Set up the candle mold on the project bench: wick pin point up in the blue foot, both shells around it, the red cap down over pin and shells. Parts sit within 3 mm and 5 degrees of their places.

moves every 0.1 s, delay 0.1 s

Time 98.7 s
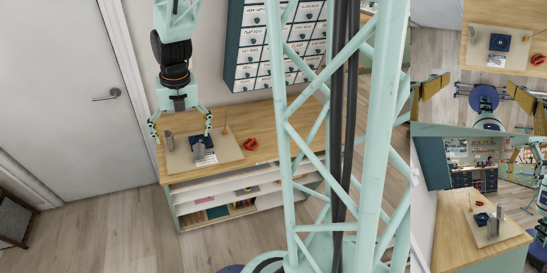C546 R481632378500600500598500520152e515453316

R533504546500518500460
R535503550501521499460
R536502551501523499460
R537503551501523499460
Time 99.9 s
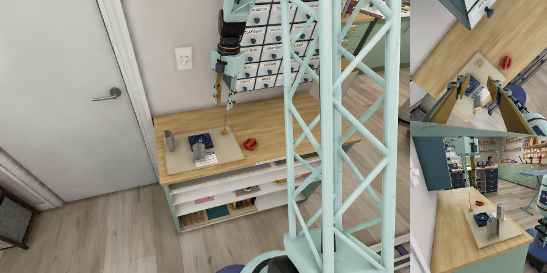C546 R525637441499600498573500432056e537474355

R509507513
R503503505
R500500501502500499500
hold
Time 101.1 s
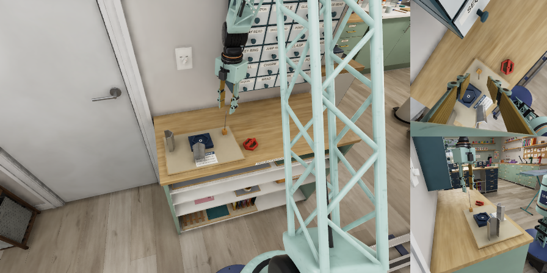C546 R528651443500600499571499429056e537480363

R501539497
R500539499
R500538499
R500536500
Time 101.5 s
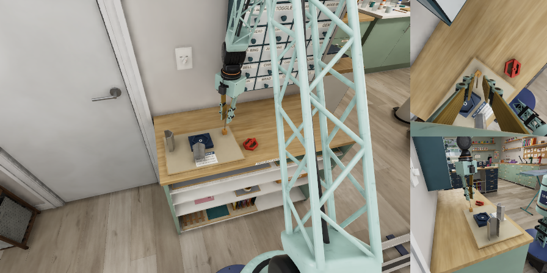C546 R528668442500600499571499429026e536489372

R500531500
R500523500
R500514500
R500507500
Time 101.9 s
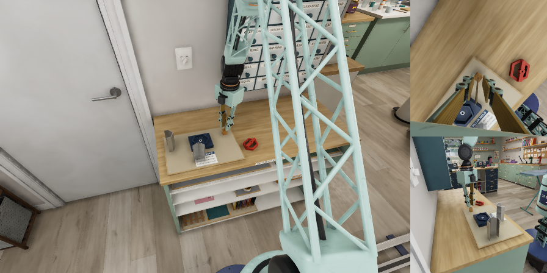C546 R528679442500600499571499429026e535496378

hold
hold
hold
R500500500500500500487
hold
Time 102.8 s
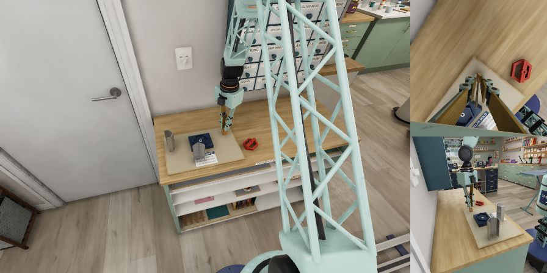C546 R528680442500600500571500429013e535496378

hold
hold
hold
hold
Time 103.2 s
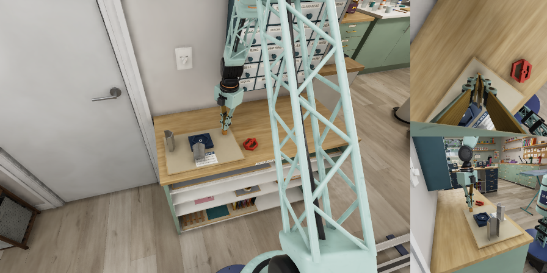C546 R528680442500600500571500429002e535496378

R500496500
R500491500
R500485499
R500480499
R500480500
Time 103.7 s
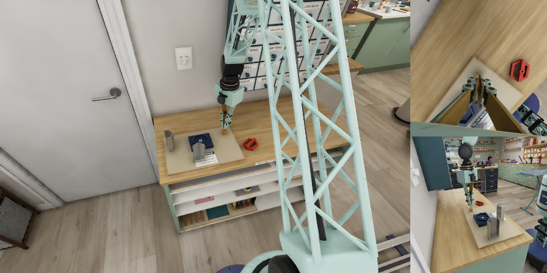C546 R528675442500600500571500429002e535492374

R500484501
R500492500
R500497500
hold
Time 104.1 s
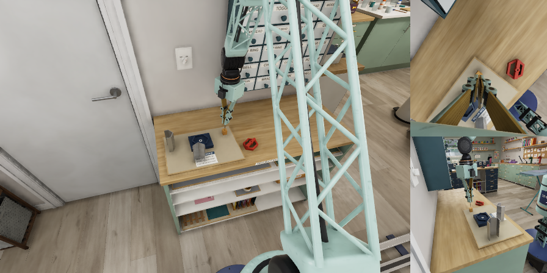C546 R528669442500600500571500429002e536490372

hold
R499499499
R491496495
R481493489
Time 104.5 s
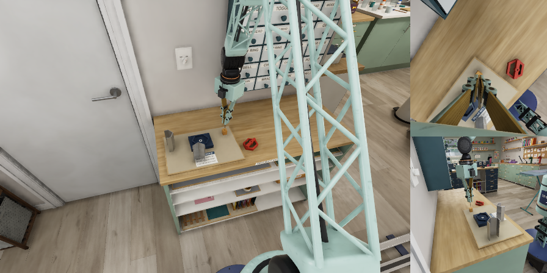C546 R527669442500600500571500429002e535489371

R467491481
R455490475500500500500
R448493471
R448497470
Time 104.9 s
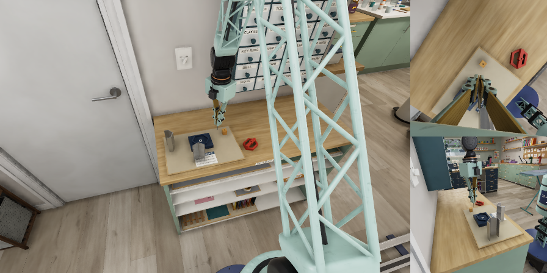C546 R511665433501600501570500429002e523483364

R457507476
R470515482
R485519491
R495519497
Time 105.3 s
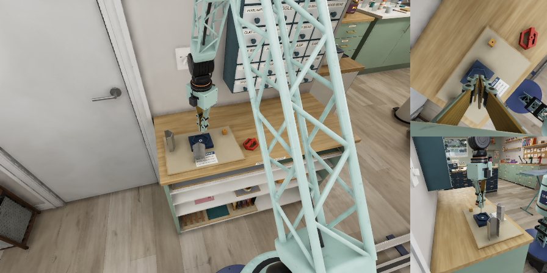C546 R495668423501600501570499429002e513485363

R500512500
hold
hold
hold
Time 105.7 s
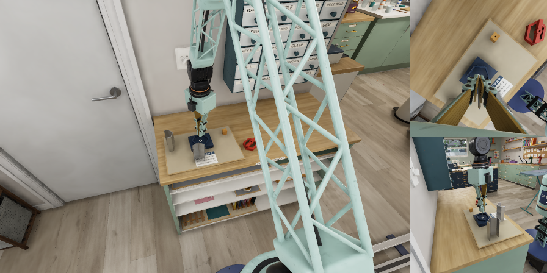C546 R494672423500600500570500429002e513487365

R500501500
R499501500
R498502500
R499503500
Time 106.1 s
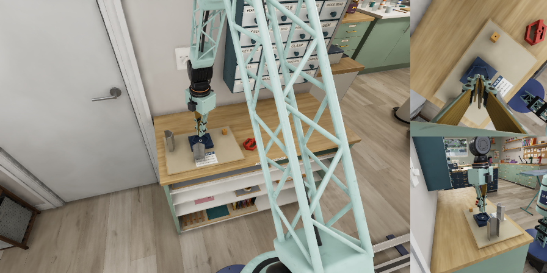C546 R494673423500600500570500429002e513487365

R500505500
R500505500
R500505500
R500505500
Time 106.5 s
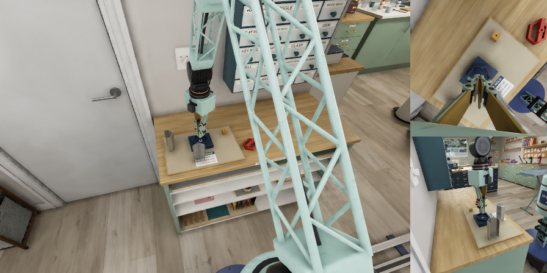C546 R494675423500600500570500429002e513489366

R500505500
R500504500
R500504500499500500500
R500505500
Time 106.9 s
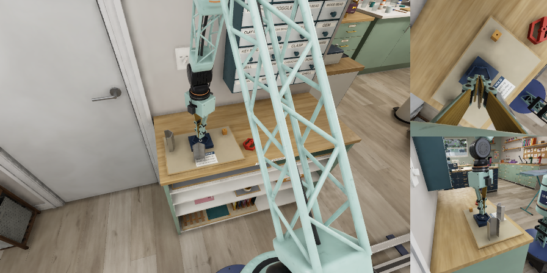C546 R494677423500600500570500429002e512490368

R500505500
R500505500
R500505500
hold
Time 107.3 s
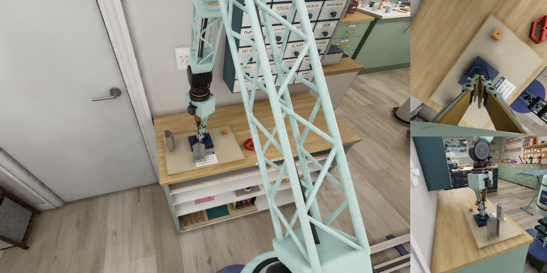C546 R494679423500600499570499429002e512492369

R500500500
hold
hold
hold
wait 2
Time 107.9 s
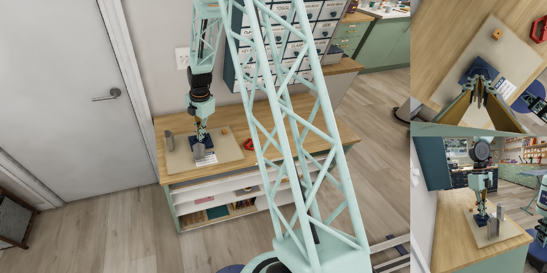C546 R494679423500600499570499429002e512492369

R500500500500500500530
hold
hold
hold
hold
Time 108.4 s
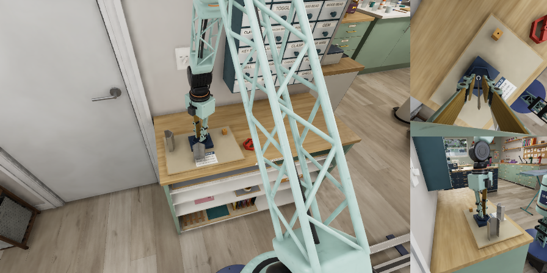C546 R494679423500600499570499429036e512492369

hold
hold
R500499500
R500497500500500499540
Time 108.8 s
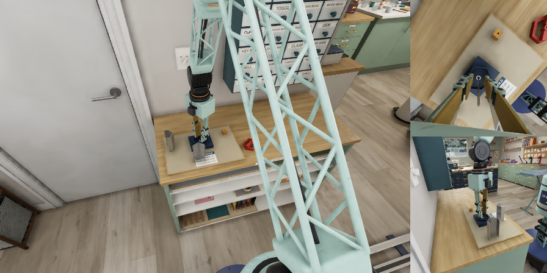C546 R494679423500600499570499429036e512492369

R500489500500499499540
R500480500500497500540
R500467499500492500537
R500455499500488500500
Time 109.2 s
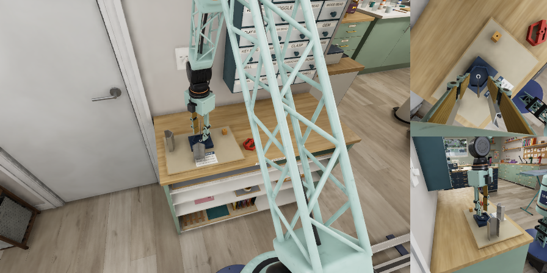C546 R494670423500600499575499433072e513486363

R500446497499485500500
R500442497499483500500
R499442494499482500500
R499443490499481500500
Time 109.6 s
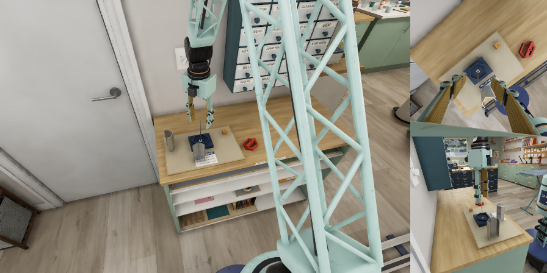C546 R494646421500600500589500454081e518472348

R499452486499481500500
R498464481499481500500
R498486474499481500500
R498506469499481500500
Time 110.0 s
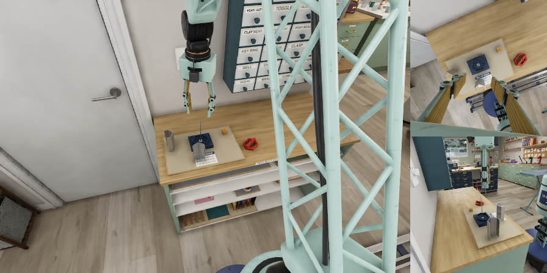C546 R493630413500600500598500481081e521462335

R498527467499481500500
R498541467499482500500
R498547471499486500500
R499545477499489500500
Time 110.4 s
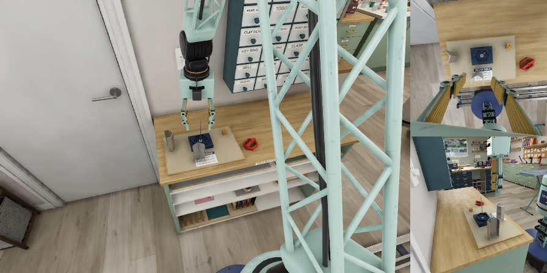C546 R493646399500600500600500508081e517464337

R500534485500493500500
R500524493
R500512497
R500504499499500500500
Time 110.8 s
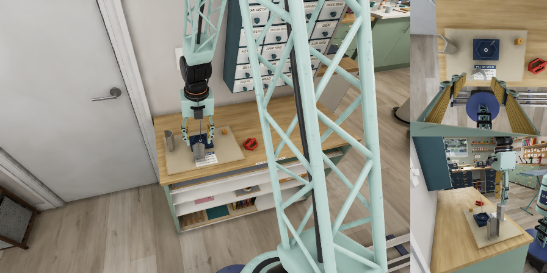C546 R493658395500600500599500514081e513469343

R500499500
hold
R500501500
R500508500
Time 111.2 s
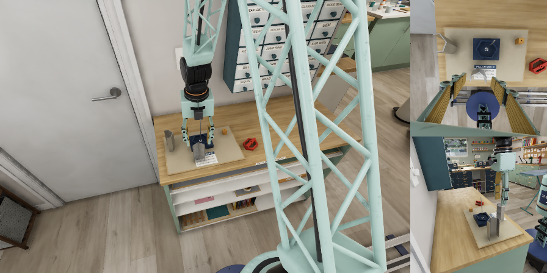C546 R493658395500600500599500514081e513469343

R501517500
R501526500
R500529499
R500525501
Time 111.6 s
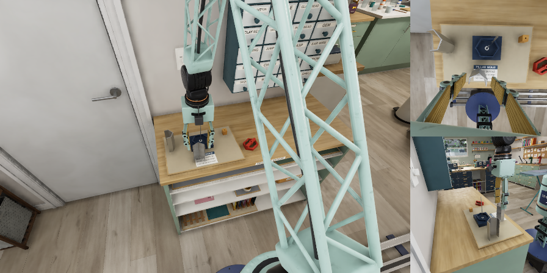C546 R493668395500600499599500514081e510475350

R500518501
R500509500
hold
hold
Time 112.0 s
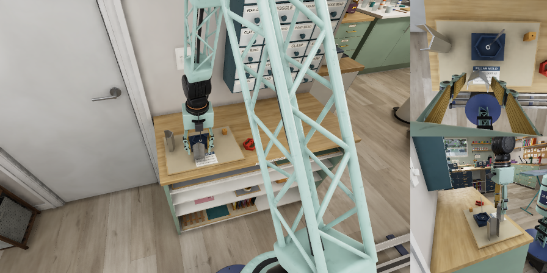C546 R493673395500600500599500514081e509479354

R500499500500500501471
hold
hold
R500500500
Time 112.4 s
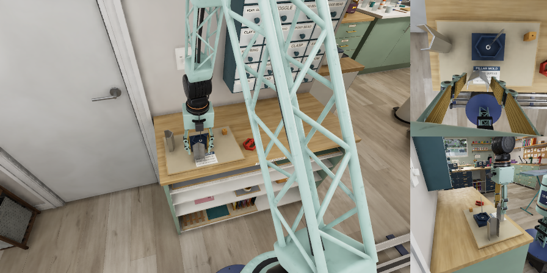C546 R493673395500600500599501514065e509478354

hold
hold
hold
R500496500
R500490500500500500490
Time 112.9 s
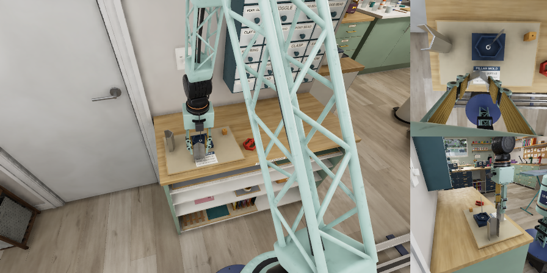C546 R493672395500600500599501514057e510478354

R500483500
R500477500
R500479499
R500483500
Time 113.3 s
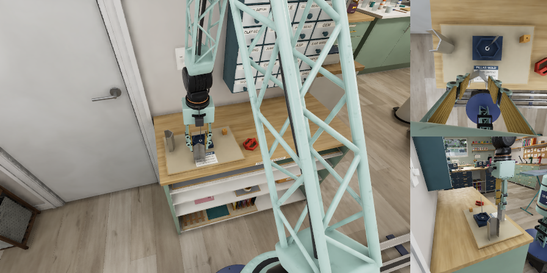C546 R493663395499600500599501514058e512472348

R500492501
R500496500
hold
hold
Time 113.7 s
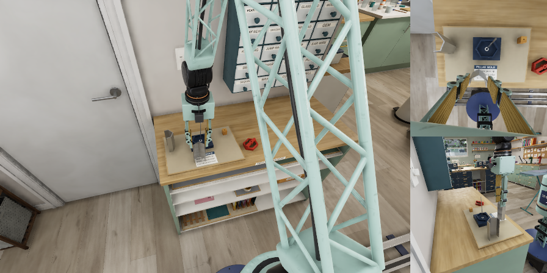C546 R493661395500600500599500514057e513471346

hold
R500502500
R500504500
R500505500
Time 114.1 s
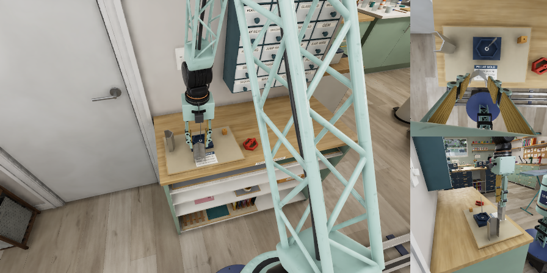C546 R493662395500600500599500514057e512472346

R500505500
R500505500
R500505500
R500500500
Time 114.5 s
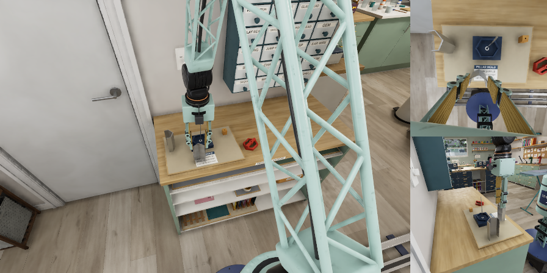C546 R493663395499600499599501514057e512472348

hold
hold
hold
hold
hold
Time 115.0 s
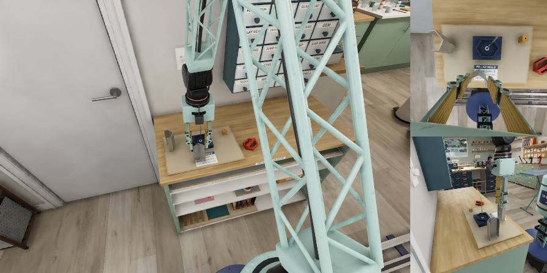C546 R493663395500600499599501514057e512472347

R500500501501500500523
hold
hold
hold
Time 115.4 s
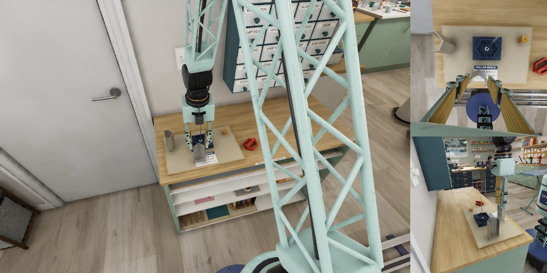C546 R493663395499600500599500514072e512472347

hold
hold
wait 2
R500506498500498500500
R500513496500497500500
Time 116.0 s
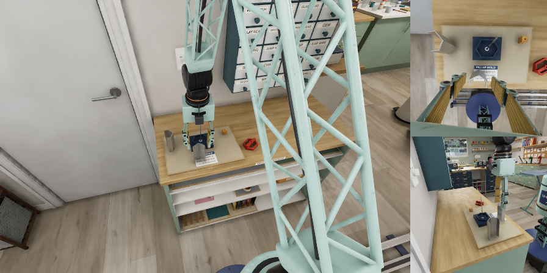C546 R493664395500600500599500515080e512473348

R500517496500497499500
R501517498
R500514499500499500500
R500511500
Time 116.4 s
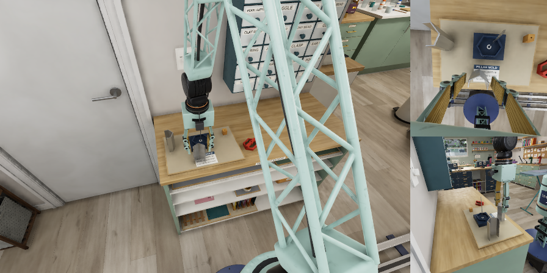C546 R493671394500600500598500518080e509477352

R500506499
hold
hold
R500500500500500500471
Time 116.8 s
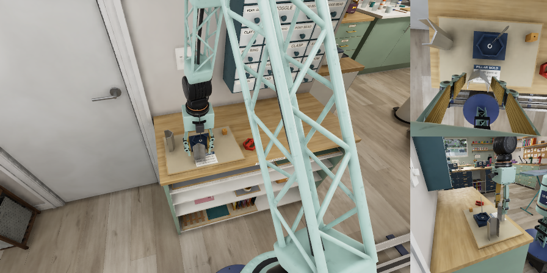C546 R493673393500600500598500519080e509478354

hold
hold
hold
hold
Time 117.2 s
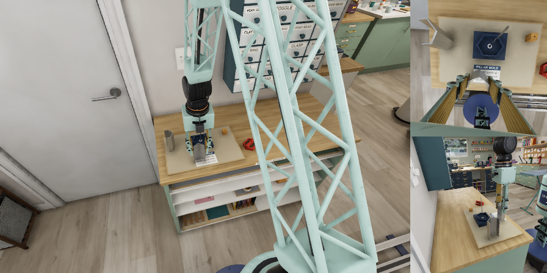C546 R493673393500600500598500519058e509478354

hold
R500499500
R500495500500500500490
R500489500
R500481500
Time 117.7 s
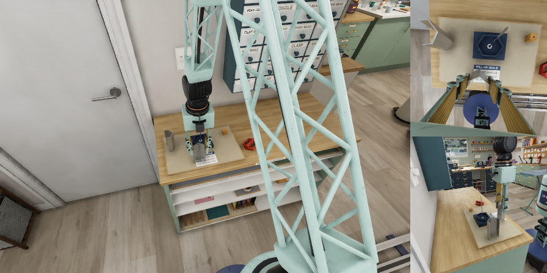C546 R493671393500600500598500519057e510477352

R500477500
R500479500
R500485500
R500492501
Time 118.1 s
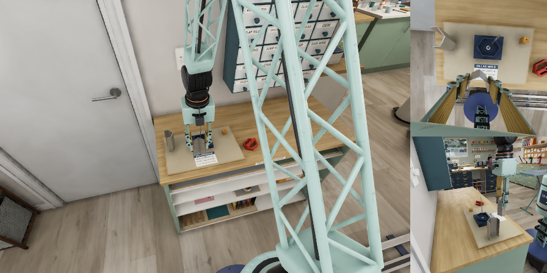C546 R493662393500600500598500519057e512471345

hold
hold
hold
R497495506500497500500
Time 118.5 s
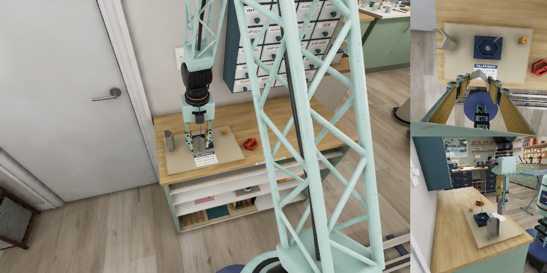C546 R493661394500600500598500519057e512471345

R495490512500492500500
R494487515500484500500
R494488516500477500500
R493489517500471500500
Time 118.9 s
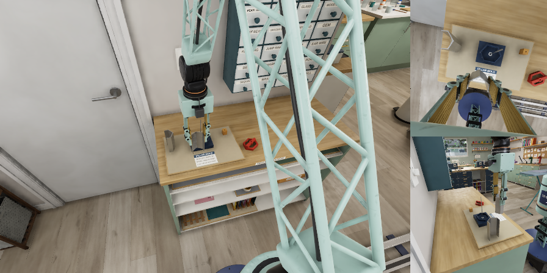C546 R490656400500600500591500541057e513470344

R493490518500468500500
R494490518501466500500
R494491519501465501500
R494493519501465501500
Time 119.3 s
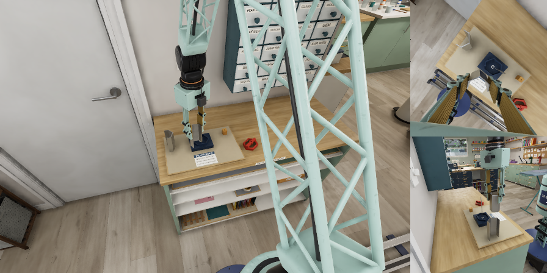C546 R488652408500600499559500581057e513471345

R494496520500465500500
R495499521501466500500
R497503521501466500500
R501509517501467501500
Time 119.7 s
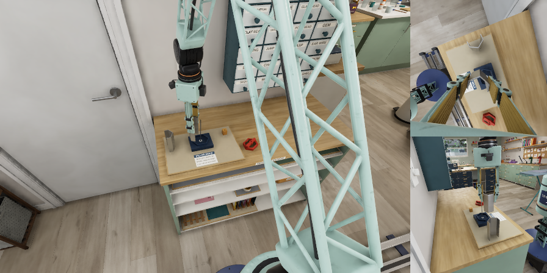C546 R485652416501600499510501600057e511474350

R503515514501470501500
R506518510501477501500
R507519506501485500500
R506517503501492500500
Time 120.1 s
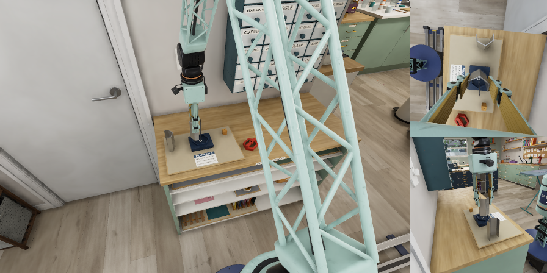C546 R487659421500600499474501597057e512480356

R505514501501497500500
R503509501501499500500
hold
hold
